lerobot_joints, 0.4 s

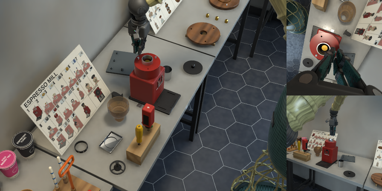R joints 141 29 25 96 -45 -60 -49, 784 -279 302, 1 -1 -100, 98 -22 1, 7. Torso joints 642. Base. Camera 485 972 1452, 14 -64 -75, -98 -21 0
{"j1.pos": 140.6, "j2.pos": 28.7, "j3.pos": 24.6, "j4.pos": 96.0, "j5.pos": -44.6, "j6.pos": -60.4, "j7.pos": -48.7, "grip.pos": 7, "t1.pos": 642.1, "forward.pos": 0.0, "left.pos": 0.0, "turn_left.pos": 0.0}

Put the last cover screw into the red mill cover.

{"j1.pos": 141.8, "j2.pos": 27.1, "j3.pos": 26.8, "j4.pos": 103.5, "j5.pos": -45.9, "j6.pos": -57.3, "j7.pos": -50.7, "grip.pos": 0, "t1.pos": 642.2, "forward.pos": 0.1, "left.pos": 0.0, "turn_left.pos": 0.0}
